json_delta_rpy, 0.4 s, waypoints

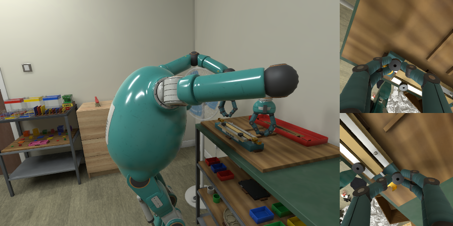R 452 -228 939, 0 0 -100, 80 -59 0, 16, tips 0 -16 145, 12 17 147, -12 17 146. L 456 66 940, 0 0 -100, 49 -87 -1, 16, tips 0 16 145, 12 -17 146, -12 -16 146. Base. Camera -149 -908 1280, 24 93 -28, 96 -26 -4

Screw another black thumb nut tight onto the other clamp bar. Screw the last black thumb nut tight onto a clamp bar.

{"right": {"position": {"x": -8.7, "y": 66.2, "z": -9.2}, "rotation": {"roll": 0.2, "pitch": -0.3, "yaw": 30.7}, "grip": 0.01, "thumb": {"thumb_x": 0.0, "thumb_y": 14.7, "thumb_z": -6.6}, "index": {"index_x": 0.0, "index_y": -14.0, "index_z": -5.0}, "middle": {"middle_x": 0.0, "middle_y": -12.0, "middle_z": -5.0}}, "left": {"position": {"x": -8.1, "y": -65.8, "z": -9.8}, "rotation": {"roll": -0.3, "pitch": 0.1, "yaw": 30.9}, "grip": 0.01, "thumb": {"thumb_x": 0.0, "thumb_y": -14.5, "thumb_z": -6.5}, "index": {"index_x": 0.0, "index_y": 11.8, "index_z": -4.5}, "middle": {"middle_x": 0.0, "middle_y": 10.8, "middle_z": -3.8}}, "base": {"forward": -0.3, "left": 0.1, "turn_left": 0.0}}
